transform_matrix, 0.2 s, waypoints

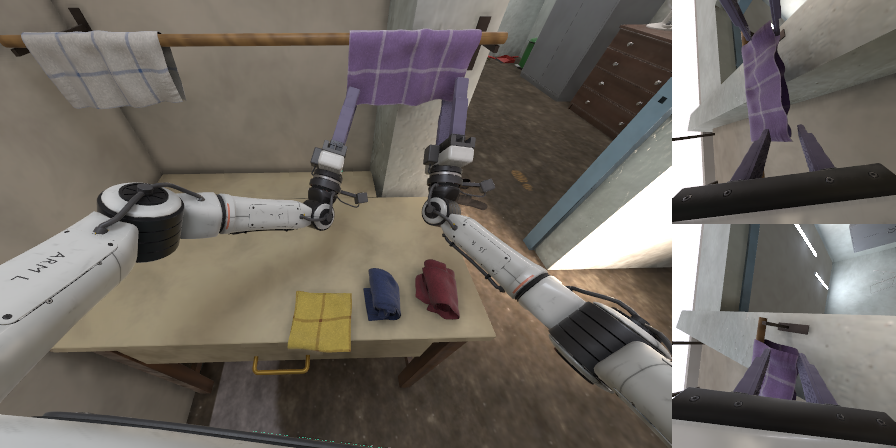R 737 -188 1138, 77 -4 63, 63 8 -77, 50. L 713 30 1120, 76 -22 61, 64 8 -77, 50. Base. Head 6 49. Camera 148 8 1359, 66 7 -75, 10 -100 0
right matrix: 0.013 0.634 0.773 0.737 -0.996 0.075 -0.045 -0.188 -0.087 -0.770 0.632 1.138; gripper: 0.050
left matrix: -0.117 0.636 0.763 0.713 -0.972 0.084 -0.220 0.030 -0.204 -0.767 0.608 1.120; gripper: 0.050
base: 0.000 0.000 0.000
head: 0.099 0.850

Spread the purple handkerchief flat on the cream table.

right matrix: 0.013 0.634 0.773 0.737 -0.996 0.075 -0.045 -0.188 -0.087 -0.769 0.633 1.139; gripper: 0.010
left gripper: 0.010
